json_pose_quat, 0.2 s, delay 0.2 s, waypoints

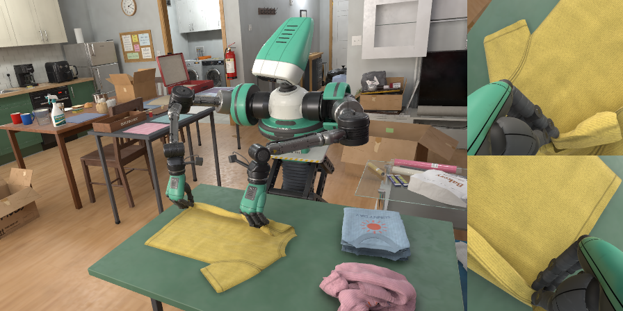R 542 -234 44, -57 1 -82, 82 0 -57, 0, tips 16 40 125, 22 53 126, 6 52 126, -13 47 122, -27 49 110. L 608 75 73, -41 9 -91, -89 19 42, 0, tips 10 -50 122, 22 -49 125, 2 -55 128, -12 -46 122, -27 -49 110. Base. Camera 1429 481 628, -81 -47 -34, -47 88 -9
{"right": {"position": [0.542, -0.234, 0.044], "rotation": [0.214, -0.676, -0.673, 0.211], "gripper": 0.000, "thumb": [0.016, 0.040, 0.125], "index": [0.022, 0.053, 0.126], "middle": [0.006, 0.052, 0.126], "ring": [-0.013, 0.047, 0.122], "little": [-0.027, 0.049, 0.110]}, "left": {"position": [0.608, 0.075, 0.073], "rotation": [0.136, 0.615, -0.758, -0.170], "gripper": 0.000, "thumb": [0.010, -0.050, 0.122], "index": [0.022, -0.049, 0.125], "middle": [0.002, -0.055, 0.128], "ring": [-0.012, -0.046, 0.122], "little": [-0.027, -0.049, 0.110]}, "base": [0.000, 0.000, 0.000]}

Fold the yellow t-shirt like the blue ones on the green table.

{"right": {"position": [0.552, -0.233, 0.038], "rotation": [0.256, -0.661, -0.657, 0.256], "thumb": [0.022, 0.087, 0.095], "index": [0.018, 0.025, 0.112], "middle": [0.005, 0.038, 0.118], "ring": [-0.012, 0.048, 0.122]}, "left": {"position": [0.632, 0.075, 0.046], "rotation": [0.148, 0.584, -0.773, -0.200], "thumb": [0.022, -0.089, 0.097], "index": [0.018, -0.024, 0.112], "middle": [0.006, -0.035, 0.117]}, "base": [0.000, 0.000, -0.001]}
